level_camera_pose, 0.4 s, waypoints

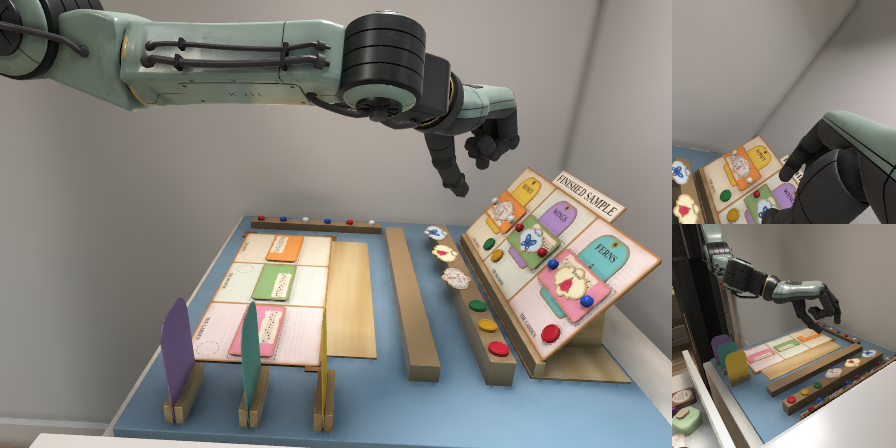R 187 151 584, 36 86 36, 62 -51 60, 20, tips 20 29 148, 20 84 150, 8 52 90, -13 48 80. Camera 378, 1 37 93, 100 -4 0
R547538396536586536562449560020t500500500i500500500m500500500r500500500

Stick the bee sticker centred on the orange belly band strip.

R547562396537586536562449560021i499500500m500500501r500500501
